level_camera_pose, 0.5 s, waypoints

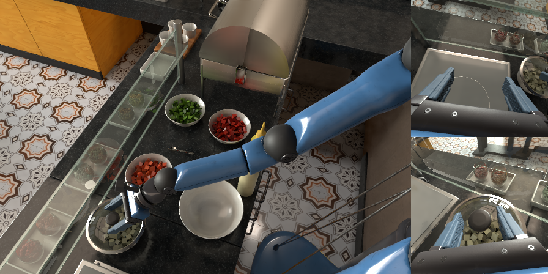R -265 860 335, -77 58 -25, -31 0 95, 64. L -262 762 56, -66 71 25, 35 0 94, 94. Camera 999, 1 80 60, 100 -1 0
R434715334423558475469500595064 L434690264434571525535500594094

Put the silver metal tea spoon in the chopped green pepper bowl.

R442707338432569474464500593064 L434691264
